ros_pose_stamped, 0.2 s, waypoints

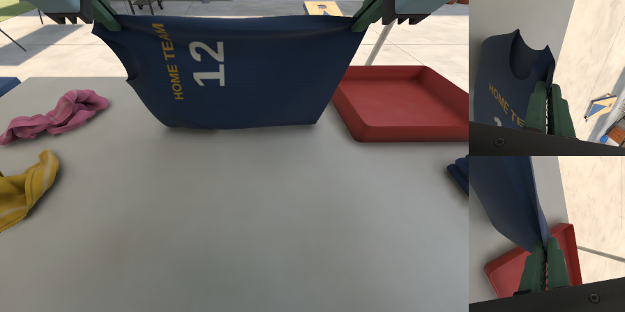R 623 -218 268, 67 1 -74, 74 1 67, 4. L 622 211 270, 67 0 -74, 74 1 67, 4. Base. Head 0 50. Camera 238 0 364, 64 0 -77, 0 -100 0
right_pose: {position: {x: 0.6233, y: -0.2182, z: 0.2681}, orientation: {x: 0.655, y: 0.664, z: 0.257, w: 0.253}}
right_gripper: {position: 0.0041}
left_pose: {position: {x: 0.6216, y: 0.2108, z: 0.2696}, orientation: {x: 0.657, y: 0.662, z: 0.254, w: 0.256}}
left_gripper: {position: 0.0039}
base: {forward: 0.0000, left: 0.0000, turn_left: 0.000}
head: {pan: 0.000, tilt: 0.873}

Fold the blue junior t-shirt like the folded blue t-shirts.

right_pose: {position: {x: 0.6010, y: -0.2183, z: 0.2448}, orientation: {x: 0.660, y: 0.669, z: 0.243, w: 0.238}}
right_gripper: {position: 0.0015}
left_pose: {position: {x: 0.5988, y: 0.2115, z: 0.2460}, orientation: {x: 0.662, y: 0.667, z: 0.241, w: 0.243}}
left_gripper: {position: 0.0017}
base: {forward: -0.0001, left: -0.0001, turn_left: 0.000}
